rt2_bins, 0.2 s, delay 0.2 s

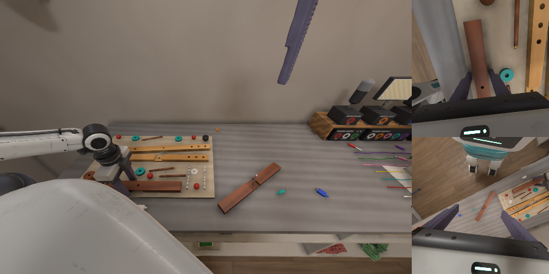R 372 7 474, 0 0 -100, 0 100 0, 128. L 201 467 25, 0 0 -100, 82 58 0, 53. Base. Head 36 40. Camera 139 49 530, 62 44 -64, 58 -81 0

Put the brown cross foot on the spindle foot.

0 128 128 128 128 128 128 0 128 128 128 128 128 128 230 128 128 128 128 128
